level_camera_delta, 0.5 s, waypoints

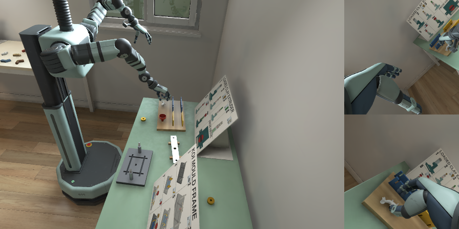R -12 734 1142, 14 99 0, 99 -14 -2, 32, tips 13 17 104, 20 61 106, 5 62 105, -9 34 55. L -174 463 1407, 0 100 0, -100 0 0, 81, tips 13 10 103, 18 -89 104, 3 -89 105, -11 -90 102. Base. Camera 792, 3 60 80, 100 -6 0

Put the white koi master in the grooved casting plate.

R498523499500500500501t500500501m500500500r500500500 L500500499500500500500
